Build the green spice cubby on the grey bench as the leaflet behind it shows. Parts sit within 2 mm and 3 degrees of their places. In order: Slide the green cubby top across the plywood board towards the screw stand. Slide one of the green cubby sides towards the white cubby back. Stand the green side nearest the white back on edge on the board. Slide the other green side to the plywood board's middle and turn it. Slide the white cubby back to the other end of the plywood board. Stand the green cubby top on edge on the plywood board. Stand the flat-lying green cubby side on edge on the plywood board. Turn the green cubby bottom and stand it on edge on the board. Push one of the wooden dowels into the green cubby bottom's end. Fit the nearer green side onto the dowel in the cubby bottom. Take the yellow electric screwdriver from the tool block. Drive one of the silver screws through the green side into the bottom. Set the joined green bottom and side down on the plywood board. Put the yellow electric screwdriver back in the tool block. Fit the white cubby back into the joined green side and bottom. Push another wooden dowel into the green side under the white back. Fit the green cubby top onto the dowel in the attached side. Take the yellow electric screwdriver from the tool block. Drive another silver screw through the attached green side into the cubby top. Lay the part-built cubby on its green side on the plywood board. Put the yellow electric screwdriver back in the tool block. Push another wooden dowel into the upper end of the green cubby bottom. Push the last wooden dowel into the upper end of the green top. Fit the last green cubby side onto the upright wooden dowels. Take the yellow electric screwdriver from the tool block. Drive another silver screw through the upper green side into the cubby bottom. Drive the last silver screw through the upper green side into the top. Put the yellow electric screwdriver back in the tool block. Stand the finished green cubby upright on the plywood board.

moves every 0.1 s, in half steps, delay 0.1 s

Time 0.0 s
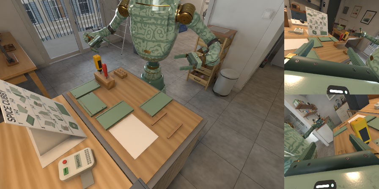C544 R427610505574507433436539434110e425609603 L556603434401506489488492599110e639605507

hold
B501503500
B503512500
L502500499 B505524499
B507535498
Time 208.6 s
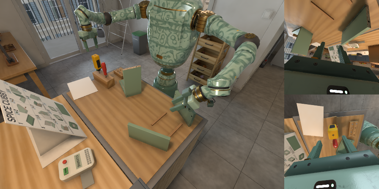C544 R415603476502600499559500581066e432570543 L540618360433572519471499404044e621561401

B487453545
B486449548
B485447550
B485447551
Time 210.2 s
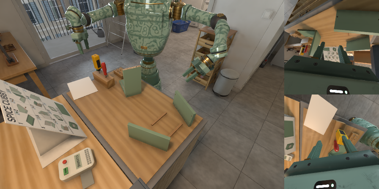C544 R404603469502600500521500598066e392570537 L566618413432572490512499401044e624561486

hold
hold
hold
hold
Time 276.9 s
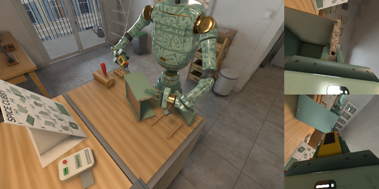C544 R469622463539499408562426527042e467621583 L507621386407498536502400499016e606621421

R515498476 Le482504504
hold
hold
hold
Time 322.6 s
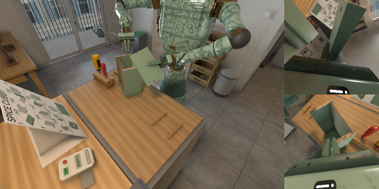C544 R476607476507571430400501491006e457554583 L510600421405502470520427434016e615558410

hold
R500506500
R500510500
R500518500
R500522500
R500524500 L500498500
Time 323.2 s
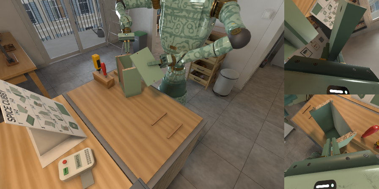C544 R476608476506571430400501491006e457555583 L510600421405502470520427434016e615558410

R500524500
R500522500
R500520500
hold
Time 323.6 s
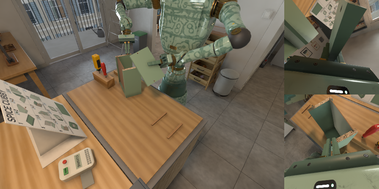C544 R476610476506571430400500491006e457556583 L510599421405502470520427434016e615558410

hold
R500514500 L498498501496500500500
R500510500504500498516 L500498504489500500500
R500506500 L500498509478500501500
R502500499 L499496513470500501500
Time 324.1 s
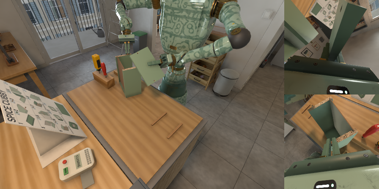C544 R476610476506571430400500491014e457556583 L510599422405501469520425437016e615558410

R501488502 L497492517462500499500
R499474503500502500540 L494488520461500500500
R489450505500504504540 L488484527460500498500e469496505
R476434511501508508514 L482480532461500496500e461488506
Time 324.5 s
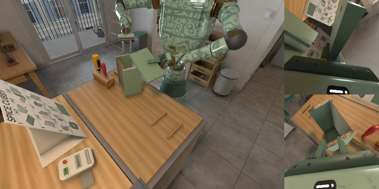C544 R476608476506571430400501492052e457555583 L510598425405493470520411458016e612560410

R455432527502512510500 L468476541462502493500e453484508
R436442542500518511500 L455476547464504492500e446482511
R419464554498522505500 L440480558467508491500e431478518
R414488558499524498500 L427488566473512488500e422478526
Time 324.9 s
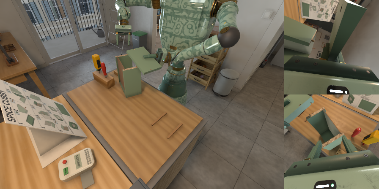C544 R467595481495572431400494501066e459548590 L503594433404490474515402484016e602557412

R424500550499522492500 L418504572481514487500e417484535
R443502534500516489500 L416516571487514486500e417490544
R467502519499510492500 L424528565495514489500e427502546
R486500508 L435532556500514491500
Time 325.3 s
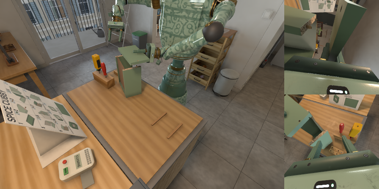C544 R452593491488572432401499516066e463545600 L486595447401495484505400499016e585553419

R499500503499502498500 L459526536501510493500
R500498500 L480514518500506496500
L494506507e499510503
Le504508498
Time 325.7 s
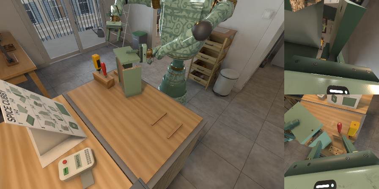C544 R450594492488572431402501518066e464544601 L476600455400500492500400499016e577555426

hold
hold
L502502499
L504506500
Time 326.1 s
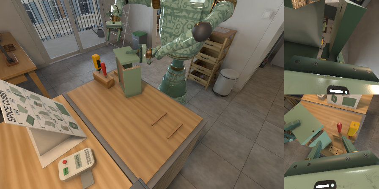C544 R450594492488572431402501518066e464545601 L476600456400501492499400499016e577556426

L506512499
L506516499
L506520499
L507518501
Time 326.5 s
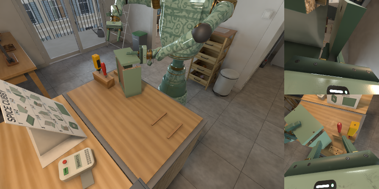C544 R450594492488572431402501518066e464545601 L477603455400501492500400499016e577558426

L506510499499500503500e511522500
L504504498e514522496
hold
hold
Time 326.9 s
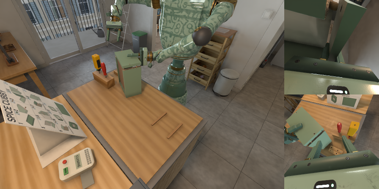C544 R450594492488572431402501518066e464544601 L478606455400500492500400499016e579562426

L501498502
hold
hold
R495500498503508497500
R487504495503518492500
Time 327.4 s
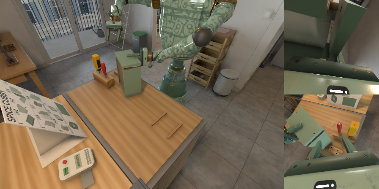C544 R450594492488572431402501518066e464545601 L478606455400500492500400499016e579563426

R474508490505532487500 L501500502
R466512487507544481500
R459512486507552477500 L503502501
R459514488509556476500
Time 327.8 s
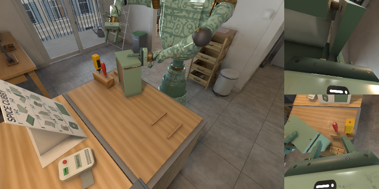C544 R444595490481576438408509539066e461546596 L478606456400500492500400499016e579563426

R460514489509558476500e479504444 L502502499
R462514489509558476500 L500502500
R464514488509558476500 L501502502
R465516490509558476500 L501504502
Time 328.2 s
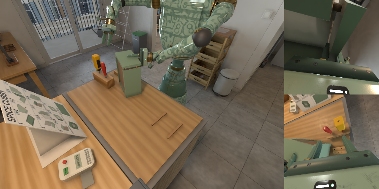C544 R436599487473584452434520573066e457548585 L478607455400500492500400499016e579563426

R466514489509556476500 L500504500
R468514488509556476500 L500504500
R471514489509556476500 L501504502
R471512489509558476500 L501504502500500500500
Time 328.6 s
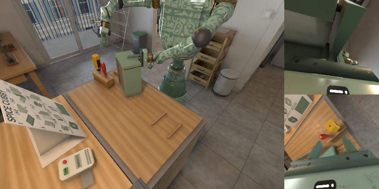C544 R428602485473591470473523594066e454549572 L478608455400500492500400499016e579564426

R471512489509558476500
R475512487509556476500
R476512487509556476500
R476512487509556476500
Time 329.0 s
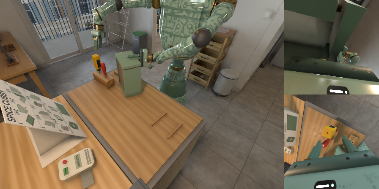C544 R422605482481597486518517597066e453548559 L478608455400500492500400499016e579564426

R478508486509554476500
R483506486508550479500
R486506489506538484500
R490504493505526491500
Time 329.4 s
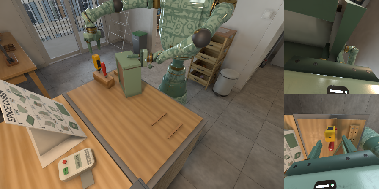C544 R418608479496600498556504583066e455548543 L478608455400500492500400499016e579564426

R495500498501512497500
hold
R498500501500500500500
hold
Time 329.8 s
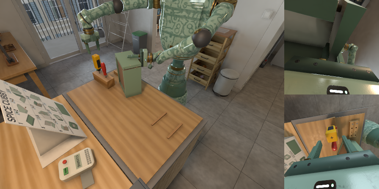C544 R417608478500600500565500576066e456548538 L478608455400500492500400499016e579564426

hold
R501512502 L501504502
R503526501e501506502 L501506502
R502548499498500501500e502516499 L501510502
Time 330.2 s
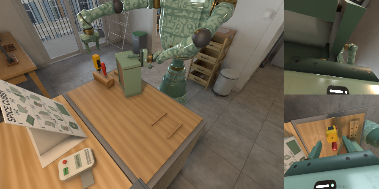C544 R416609478500600500565500576066e457549538 L478608455400500492500400499016e579564426

R502560499498498501500 L501512502
R502564499 L501516502
R500556500 L501520502
R499550498 L501522502
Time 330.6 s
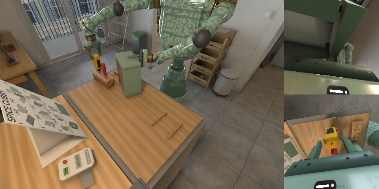C544 R417621478500600499565500576066e458554536 L478609455400500492500400499016e579565427

R499546498 L501522502
R497542499 L501524502
R497538499 L501524502
R499528498
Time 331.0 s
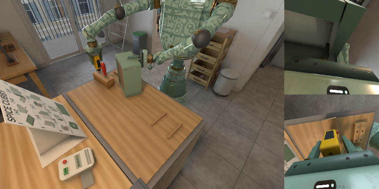C544 R417630478500600499565501576066e459559534 L478609455400500492500400499016e579565427

R497518499
hold
hold
hold
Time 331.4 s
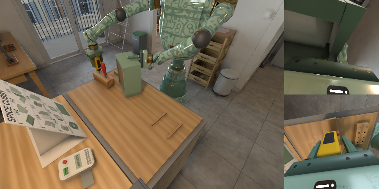C544 R417635478500600499565501576066e461561532 L478610455400500492500400499016e579566427

R497500499500500500460
R497502499500500500460
R497502499500500500460
R498502501500500500490
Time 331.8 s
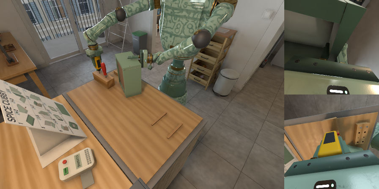C544 R417634478500600499565501576042e461561533 L478610455400500492500400499016e579566427

R498502501500500500490
R498502501500500500490
hold
hold
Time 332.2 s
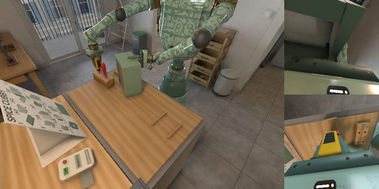C544 R417634478499600499565502576042e460561533 L478610455400500492500400499016e579566427

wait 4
R498494501 L501518502
R500484500 L501516502
R500462500 L501510502
R500440500500500500500 L501504502
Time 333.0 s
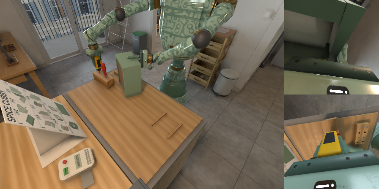C544 R417633478499600499565502576042e460560534 L478610455400500492500400499016e579566427

R499416503 L501502502
R502406505e484450527 L501500502
R513418514500496500500e484454538
R528442527500492500500e484466551
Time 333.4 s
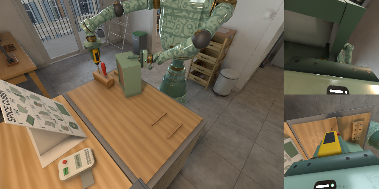C544 R417618478499600498565502576042e456553539 L478610455400500492500400499016e580566427

R550476548502488499500
R566506564501484497500
R578526575501482497500
R583530577501482497500
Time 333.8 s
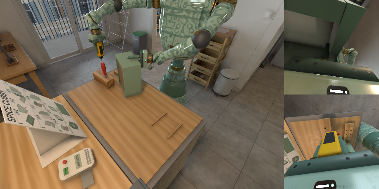C544 R427612487499600499558502581042e453548554 L478610455400500492500400499016e580565427

R582532575503480497500
R576530571503482497500
R560524556503486497500
R545516541502490499500
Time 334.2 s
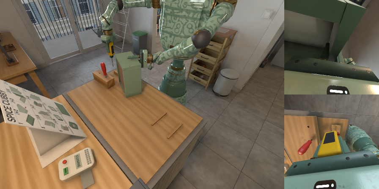C544 R443618502500600500547500588042e454550572 L478610455400500492500400499016e580565427

R525508522
hold
hold
hold
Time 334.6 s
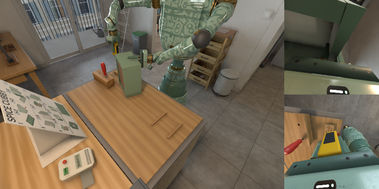C544 R449621508500600501543500590042e455550578 L478610455400500492500400499016e580565427

R502502499499498498500
R504504498
R505510498
R506514499
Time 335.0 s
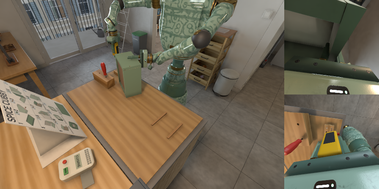C544 R449622508501600500542499591042e455551577 L478610455400500492500400499016e580565427

R506516499
R504514498
R502512499
R501508502
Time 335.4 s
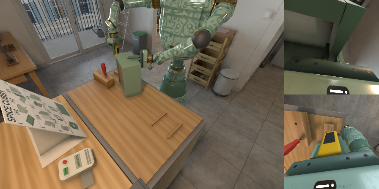C544 R450625507501600500542499591042e455552576 L478610455400500492500400499016e580565427

R501506502
R501506502
hold
hold
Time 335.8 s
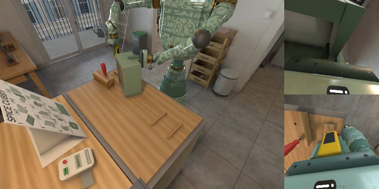C544 R450626507501600500542500591042e455553576 L478610455400500492500400499016e580565427

R501504502
hold
R501498502
R501490502
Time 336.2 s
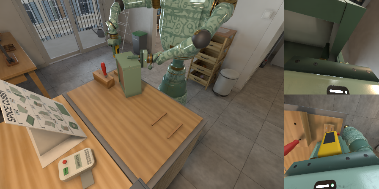C544 R450626507501600500542499591042e455553576 L478610455400500492500400499016e580565427

R501478502
R500464500
R500452500
R500448500
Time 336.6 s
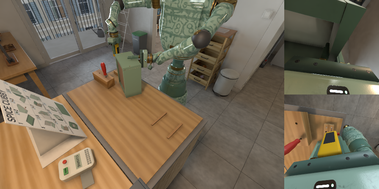C544 R450622507501600500542499591042e455551577 L478610455400500492500400499016e580565427

R500456500
R500468500
R501484502
R500492500
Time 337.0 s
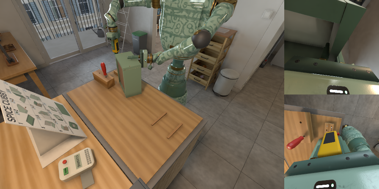C544 R450614507501600500542499591042e455548578 L478610455400500492500400499016e580565427

hold
hold
R504484494
R510466484e496486486
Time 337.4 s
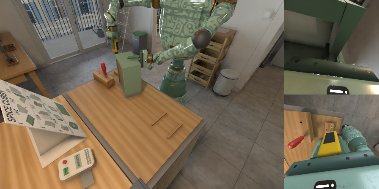C544 R450613507501600500542499591042e455548578 L478610455400500492500400499016e580565427

R517440470e493472475
R522418462
R524402456
R524396456
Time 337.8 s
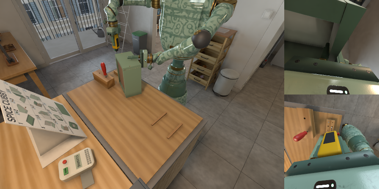C544 R453602502501600500542499591042e454543573 L478610455400500492500400499016e580566426

R524392456
R526394455
R526394451
R527402448501500502500
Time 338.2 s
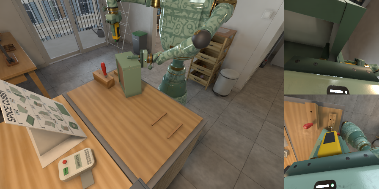C544 R458580492501600500542499591042e453533563 L478610455400500492500400499016e580566427

R533416441
R537434435
R535462441
R527488453498500501500
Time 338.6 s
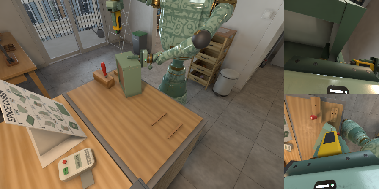C544 R465563480501600501542499591042e456522549 L478610455400500492500400499016e580566427

R516500473
R506502489
hold
hold
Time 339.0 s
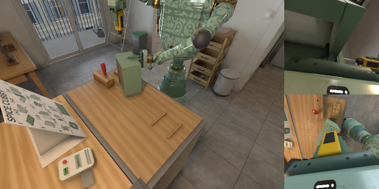C544 R468562473500600501542499591042e458520542 L478610455400500492500400499016e580566427

hold
hold
hold
hold
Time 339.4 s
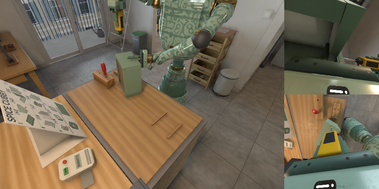C544 R468562473500600500542499591042e458520542 L478610455400500492500400499016e580566427

hold
R502500504
R502504504
R499508503499500503500
R499512503
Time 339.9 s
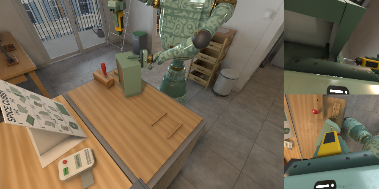C544 R468563473500600500542500591042e458521543 L478610455400500492500400499016e580566427

R499512503
R501510502
R500512500
R500514500
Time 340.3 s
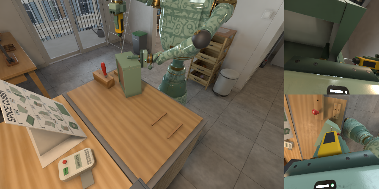C544 R468566473499600500542500591042e457523543 L478610455400500492500400499016e580566427

R501516502
R501516502
R501516502
R501512502
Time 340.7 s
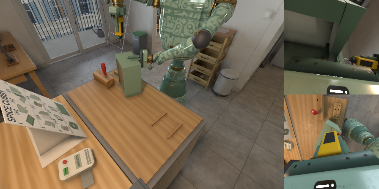C544 R468570473499600500542500591042e457525543 L478610455400500492500400499016e580566427

R501512502
R501516502
hold
hold
